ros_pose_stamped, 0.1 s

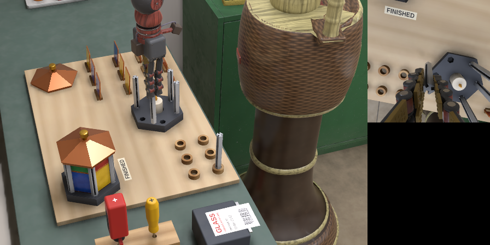R 508 318 1097, 0 1 -100, 44 -90 -1, 14. Base. Camera 564 1667 2111, -8 -76 -65, -99 11 0
pose: {position: {x: 0.5079, y: 0.3176, z: 1.0973}, orientation: {x: -0.974, y: -0.226, z: 0.001, w: 0.005}}
gripper: {position: 0.0144}
base: {forward: 0.0000, left: 0.0000, turn_left: 0.000}

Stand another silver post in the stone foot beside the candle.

pose: {position: {x: 0.5273, y: 0.2838, z: 1.0854}, orientation: {x: -0.988, y: -0.153, z: 0.000, w: 0.000}}
gripper: {position: 0.0000}
base: {forward: 0.0001, left: 0.0000, turn_left: 0.000}
